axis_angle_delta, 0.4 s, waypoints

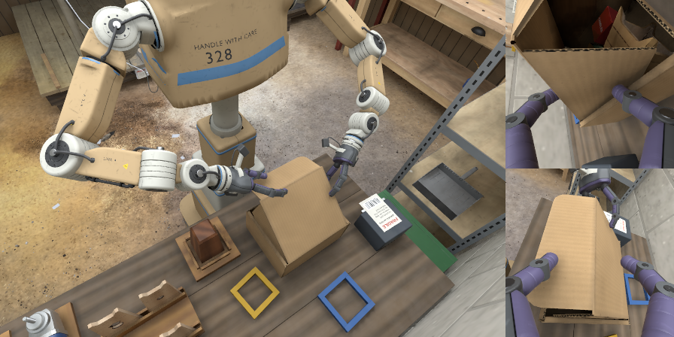R 411 -98 247, 23 82 -53, 92 -1 39, 73, tips 0 -45 146, 0 44 147. L 477 69 151, 35 -81 -47, -53 24 -82, 59, tips 0 34 145, 0 -41 146. Base. Camera 710 -393 896, -46 35 -81, 56 83 4

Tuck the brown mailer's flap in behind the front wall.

right position: 1.4 0.7 -3.4; rotation: -0.01 1.00 0.00 5.0; gripper: 7.3; thumb: 0.0 0.0 0.0; index: 0.0 0.0 0.0
left position: 0.0 0.1 -0.3; rotation: -0.71 -0.50 0.49 0.6; gripper: 5.9; thumb: 0.0 0.3 0.1; index: 0.0 0.3 0.0
base: 0.0 0.0 0.0
